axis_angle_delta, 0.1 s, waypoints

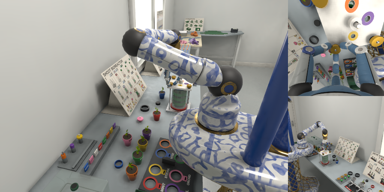R 331 -251 197, 0 0 -100, -82 58 0, 27, tips 0 -23 146, 19 9 147, -18 10 146. Base. Camera 60 607 602, 40 -78 -48, -89 -45 -2

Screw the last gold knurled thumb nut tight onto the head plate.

position: 0.0 0.0 -0.1; rotation: 0.00 0.00 1.00 17.5; gripper: 3.0; thumb: 0.0 0.0 0.0; index: 0.2 0.2 0.0; middle: -0.2 0.1 0.0
base: 0.0 0.1 0.0
